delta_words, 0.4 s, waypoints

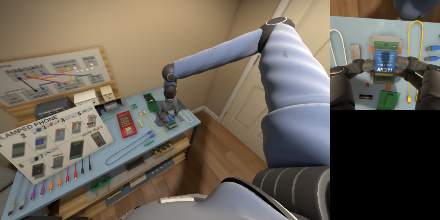R 30 628 533, 0 100 0, -87 0 -49, 43, tips 0 -33 159, 15 32 161, -15 32 161. Base. Head -15 45. Camera 694, 0 71 70, 100 0 0

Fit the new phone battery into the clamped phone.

R down 20 away 1 tipaway 0 close 15t500514494i500488496m500488496 B500500500
